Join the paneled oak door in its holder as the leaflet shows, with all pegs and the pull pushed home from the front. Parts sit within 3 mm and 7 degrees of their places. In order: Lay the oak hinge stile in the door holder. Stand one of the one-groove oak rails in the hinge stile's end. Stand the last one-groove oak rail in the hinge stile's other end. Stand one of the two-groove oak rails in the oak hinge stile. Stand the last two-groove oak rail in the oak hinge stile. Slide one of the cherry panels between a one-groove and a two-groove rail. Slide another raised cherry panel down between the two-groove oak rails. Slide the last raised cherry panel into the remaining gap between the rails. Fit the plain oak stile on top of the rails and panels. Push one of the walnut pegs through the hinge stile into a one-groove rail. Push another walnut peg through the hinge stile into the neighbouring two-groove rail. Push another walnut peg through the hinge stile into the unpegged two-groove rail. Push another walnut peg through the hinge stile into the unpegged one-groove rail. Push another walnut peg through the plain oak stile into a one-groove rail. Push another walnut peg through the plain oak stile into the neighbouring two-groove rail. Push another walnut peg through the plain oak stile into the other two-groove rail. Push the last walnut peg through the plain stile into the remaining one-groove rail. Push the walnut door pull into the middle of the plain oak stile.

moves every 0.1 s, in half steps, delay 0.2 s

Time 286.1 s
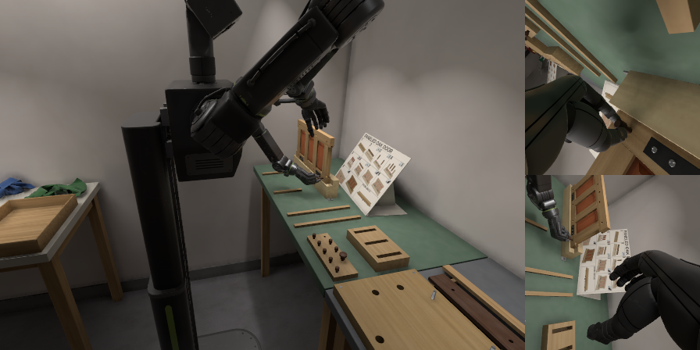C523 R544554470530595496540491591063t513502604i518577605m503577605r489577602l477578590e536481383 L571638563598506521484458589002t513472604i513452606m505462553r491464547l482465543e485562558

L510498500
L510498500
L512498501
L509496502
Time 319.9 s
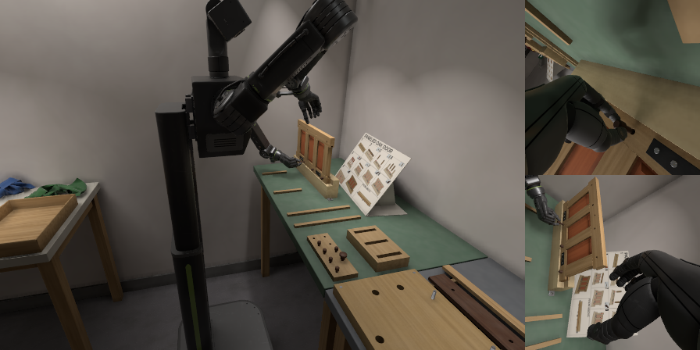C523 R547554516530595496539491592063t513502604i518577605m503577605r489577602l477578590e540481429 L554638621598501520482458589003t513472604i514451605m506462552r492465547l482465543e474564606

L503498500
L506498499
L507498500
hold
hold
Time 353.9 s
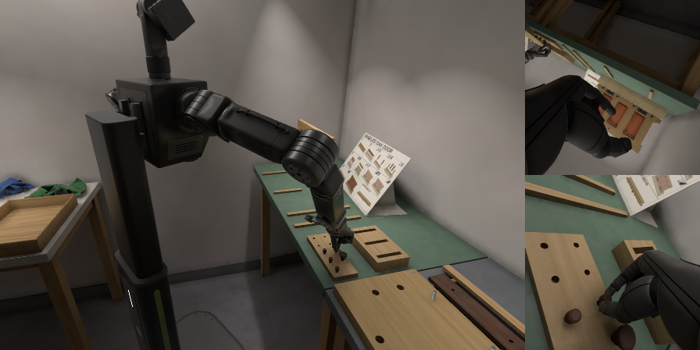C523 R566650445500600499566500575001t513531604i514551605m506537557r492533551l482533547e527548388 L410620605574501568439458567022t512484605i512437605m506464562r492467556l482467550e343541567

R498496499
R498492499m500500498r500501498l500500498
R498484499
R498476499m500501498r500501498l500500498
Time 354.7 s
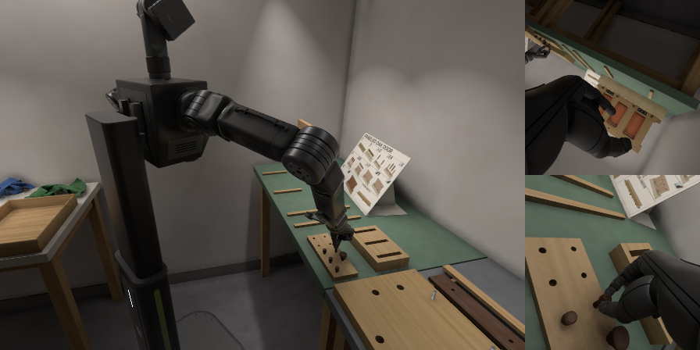C523 R566646446501600499566500575001t513531604i514551605m506538553r492534548l482534543e526545386 L410620605574501568439458567022t512484605i512437605m506464562r492467556l482467550e343541567

R495456551498494479500e505492504
R493452577498490469500e512500517
R490450600497488460500
R490446614498486456500
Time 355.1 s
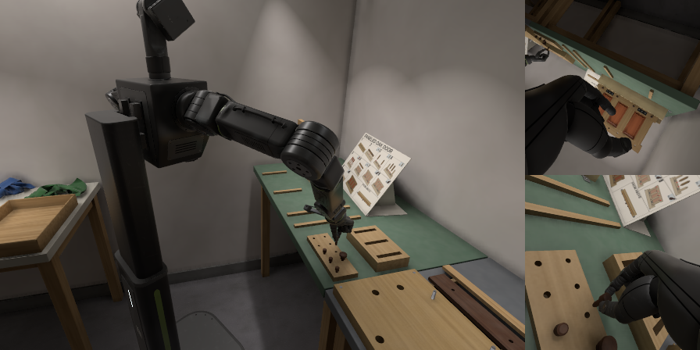C523 R565640450507600498564496576001t513531604i514551605m506538553r492535547l482535543e526543386 L410620605574501568439458567022t512484605i512437605m506464562r492467556l482467550e343541567

R489446622497486453500
R488444623499486452500
R489444622497486450500
R487448618499486452500
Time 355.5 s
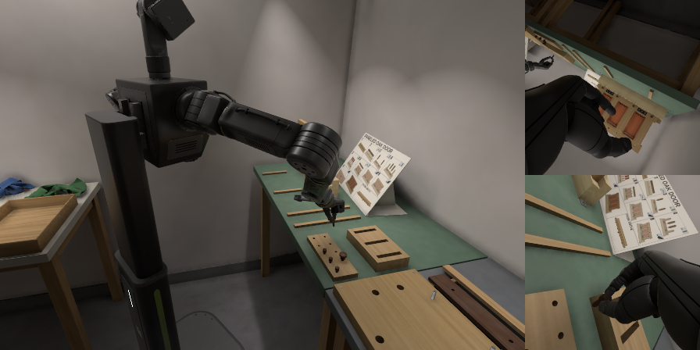C523 R565631469531595498556483581001t513531604i514551605m506538553r492535547l482535543e531547393 L410620605574501568439458567022t512484605i512437605m506464562r492467556l482467550e343541567

R490448617497484453500
R490448617497484453500e527532587
R490448617497486453500e525530593
R490450614497486453500e520528597
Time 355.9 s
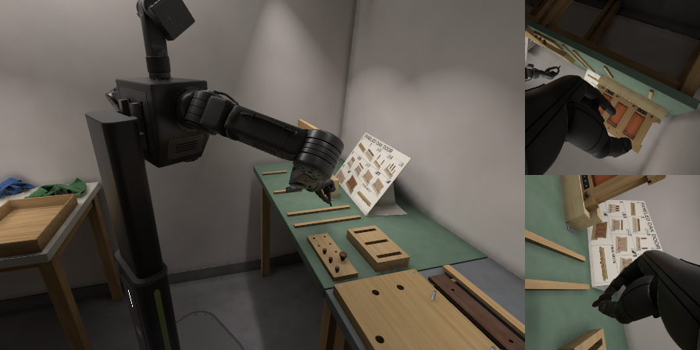C523 R564622489556583501542471586001t513531604i514551605m506538553r492535547l482535543e535553406 L410620605574501568439458567022t512484605i512437605m506464562r492467556l482467550e343541567

R490450614497486453500e514528598
R491448616499484452500e509526602
R492448618497484450500e505522604
R491448620497484450500e501518603
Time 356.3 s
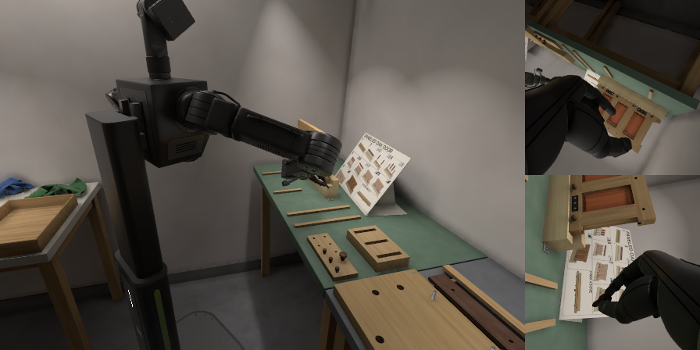C523 R563613508575566504527463589001t513531604i514551605m506538553r492535547l482535543e538557421 L410620606574501568439458567022t512484605i512437605m506464562r492467556l482467550e343541567

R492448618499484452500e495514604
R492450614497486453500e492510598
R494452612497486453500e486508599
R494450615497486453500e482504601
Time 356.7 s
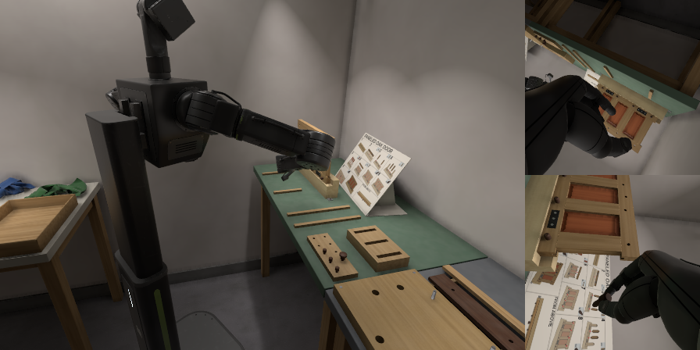C523 R563604529590543511508460591001t513531604i514551605m506538553r492535547l482535543e538560438 L410620606574501568439458567022t512484605i512437605m506464562r492467556l482467550e343541566

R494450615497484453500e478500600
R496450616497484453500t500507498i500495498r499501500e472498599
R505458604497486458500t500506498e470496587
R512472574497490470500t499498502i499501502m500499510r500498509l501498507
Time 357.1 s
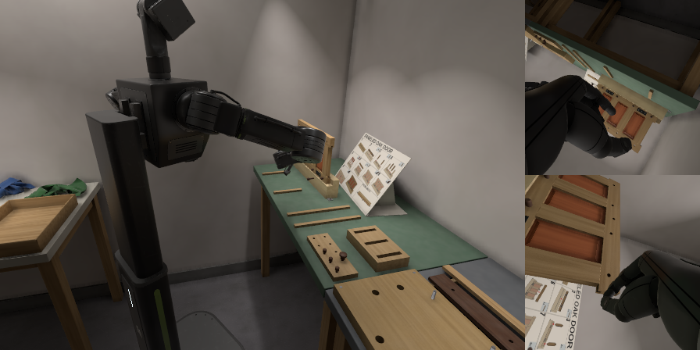C523 R562595548597518518490462592000t514536602i515545603m506538553r492535547l482535543e534560455 L410620606574501568439458567022t512484605i512437605m506464562r492467556l482467550e343541566

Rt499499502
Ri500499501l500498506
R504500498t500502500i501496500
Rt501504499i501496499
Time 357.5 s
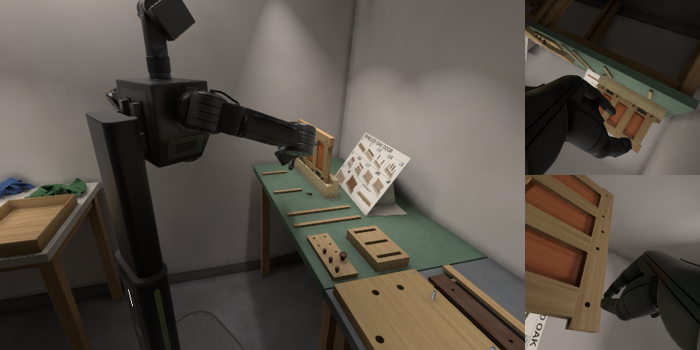C523 R563591561597502522480465592000t513535604i514547605m506536561r492533554l483533549e531560463 L410620606574501568439458567022t512484605i512437605m506464562r492467556l482467550e343541566

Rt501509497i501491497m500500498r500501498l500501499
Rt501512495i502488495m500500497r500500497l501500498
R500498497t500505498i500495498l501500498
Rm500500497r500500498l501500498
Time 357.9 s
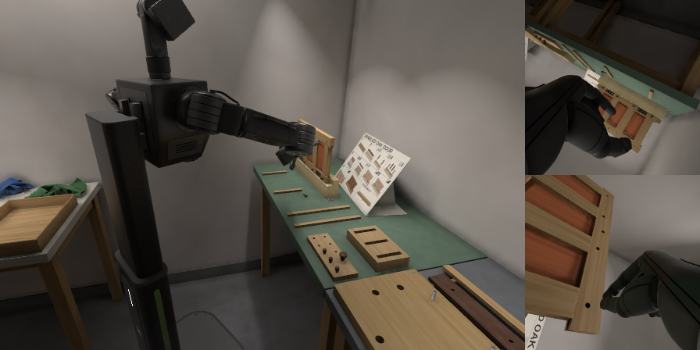C523 R564591561597502523479466592000t513536604i514544605m506537562r492534555l482533549e531560463 L410620605574501568439458567022t512484605i512437605m506464562r492467556l482467550e343541566

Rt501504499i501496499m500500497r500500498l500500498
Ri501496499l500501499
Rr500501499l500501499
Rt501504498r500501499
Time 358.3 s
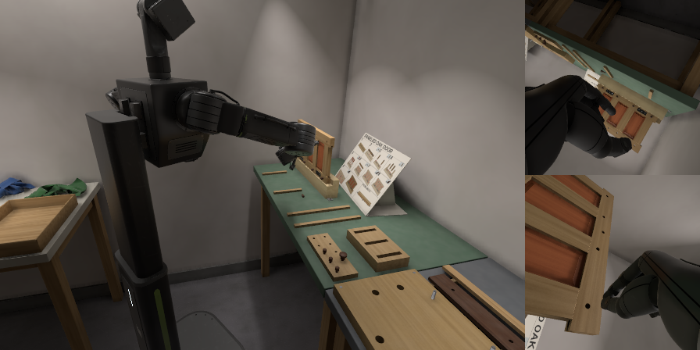C523 R563591561597502523479466592000t512536604i514545606m506537558r492534552l482533547e531560463 L410620606574501568439458567022t512484605i512437605m506464562r492467556l482467550e343541566

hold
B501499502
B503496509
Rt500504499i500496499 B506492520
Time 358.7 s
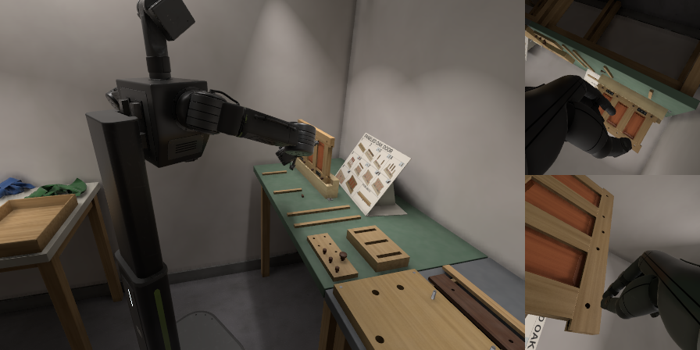C523 R563591561597502523479466592000t513536604i514545606m506537557r492535551l482534546e531560463 L409620606574501568439458567022t512484605i512437605m506464562r492467556l482467550e343541566

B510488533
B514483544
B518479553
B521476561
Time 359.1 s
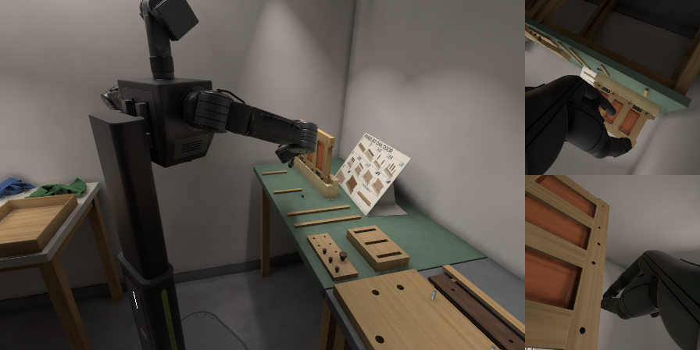C523 R560590573595502531471466589000t512535604i514544606m506537557r492535551l482534546e537560472 L402620604567501574433458562022t512484605i512437605m506464562r492467556l482467550e340541559

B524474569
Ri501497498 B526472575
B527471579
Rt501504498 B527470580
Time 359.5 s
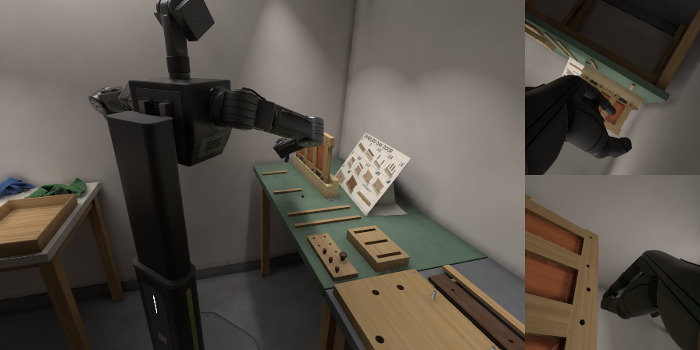C523 R550591598587502549454465582000t512535604i514544606m506537557r492535551l482534546e546560495 L389620598552501586422458547022t512484605i512437605m506464562r492467556l482467550e336541541

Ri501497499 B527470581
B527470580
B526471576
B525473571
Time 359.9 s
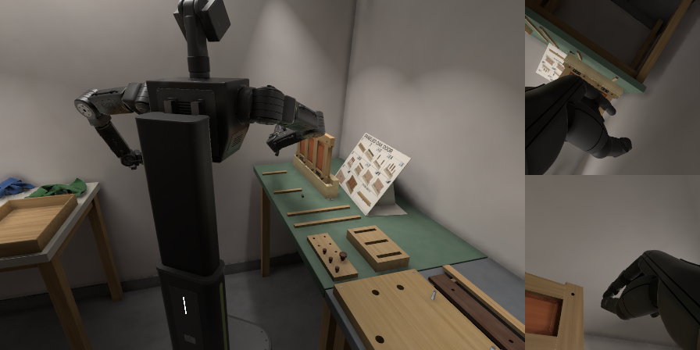C523 R530591625573502568436465569000t513536604i515545605m506537557r492535551l482534546e551560524 L374620587530501595413458528022t512484605i512437605m506464562r492467556l482467550e336541520

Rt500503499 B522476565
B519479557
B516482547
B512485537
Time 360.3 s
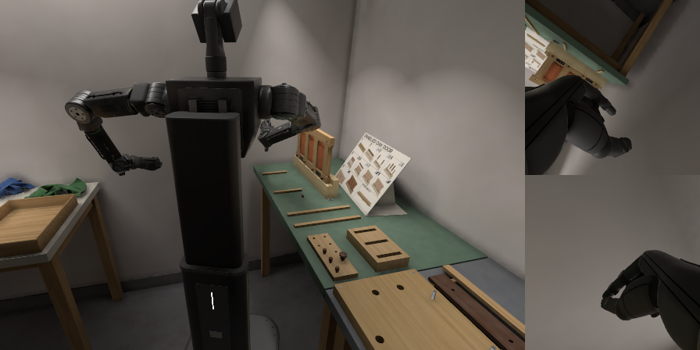C523 R510591643559503581424466556000t512536604i515545605m506537557r492535551l482534546e550560548 L365620576511501599410458511022t512484605i512437605m506464562r492467556l482467550e340541502

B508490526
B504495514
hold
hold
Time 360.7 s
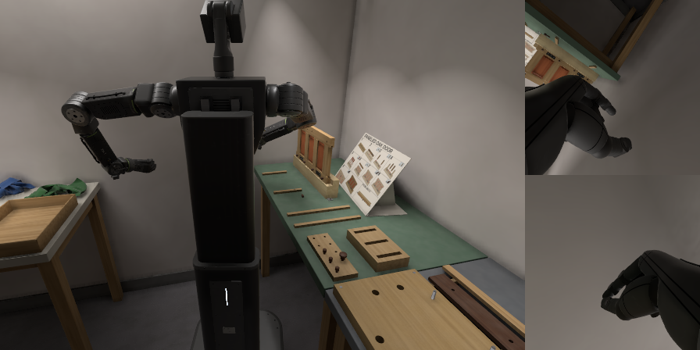C523 R501591650552502586420465549000t512536604i515545605m506537557r492535551l482534546e548560558 L361620570503501600409458503022t512484605i512437605m506464562r492467556l482467550e342541495

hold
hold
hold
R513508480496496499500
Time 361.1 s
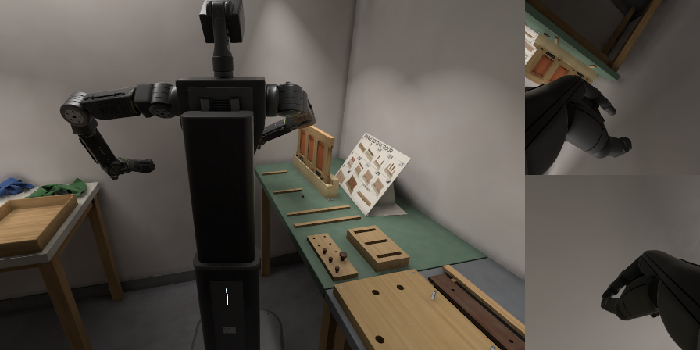C523 R500591649552502586420466549000t512536604i515545605m506537557r492535551l482534546e548560558 L360620570503501600409458503022t512484605i512437605m506464562r492467556l482467550e342541495

R521518458491494498500t500498500i499501500m500500501r500500501l500500501
R535532429487488498500t500489501i499509501m500500504r500499502
R548544409481484498500t500484500i498514500m500500505r500499504
R557552393477482498500t500486500l500500501e598486448
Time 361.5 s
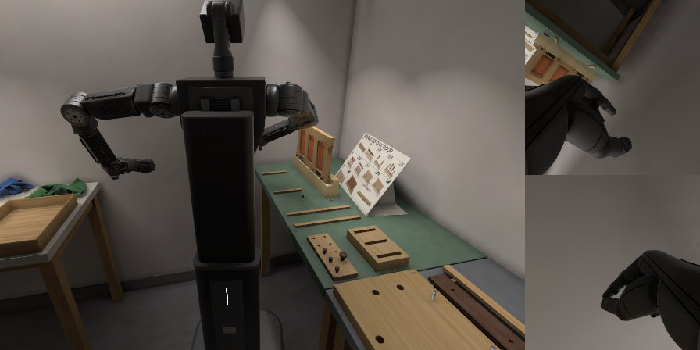C523 R503594643548506587418469547000t512531604i514549606m506537559r492534552l482534547e554560556 L361620570503501600409458503022t512484605i512437605m506464562r492467556l482467550e342541495

R562558384475480497500t500492500l500500501e596482444
R562558384475480497500r500500501l500500501
R559558384475480497500l500499503
R560558383474480495500
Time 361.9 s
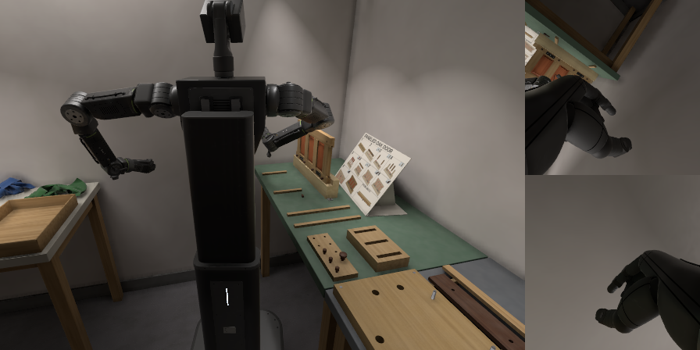C523 R511603627539516590413476542015t512520604i513559605m506537562r492533555l482534548e570558547 L361620570503501600409458503022t512484605i512437605m506464562r492467556l482467550e342541495

R561560381474480495500e575482426
R563562378472478497500t500501500i500499500e570480423
R563562378472478497500e564480421
R562560379472478497500e558480419
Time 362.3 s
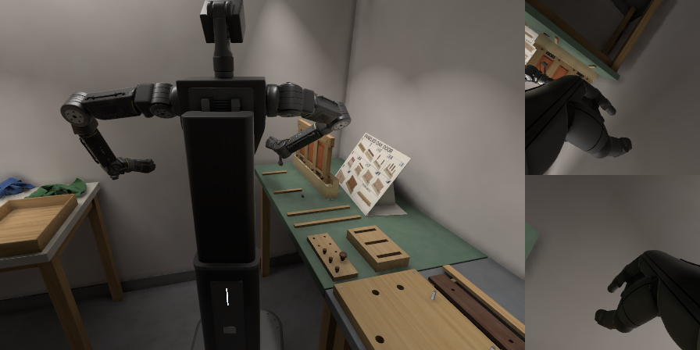C523 R520613608530529591408484535016t512520604i513559605m506537562r492533555l482533550e582555535 L361620570503501600409458503022t512484605i512437605m506464562r492467556l482467550e342541495

R560558383474480495500e554486411
R560560383474480495500
R563562382472480497500
R562562379472478497500
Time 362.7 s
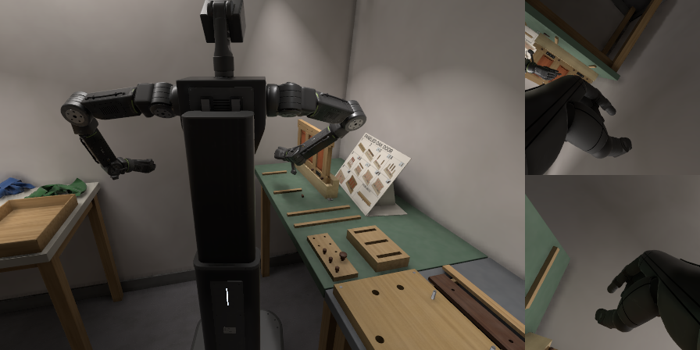C523 R531624587519543588404491525014t512520604i513558605m506537562r492533555l482533550e592553521 L361620570503501600409458503022t512484605i512437605m506464562r492467556l482467550e342541496

R562562379472478497500
R561562381474478495500
R560560385474478495500e519484434
R559562384472478497500
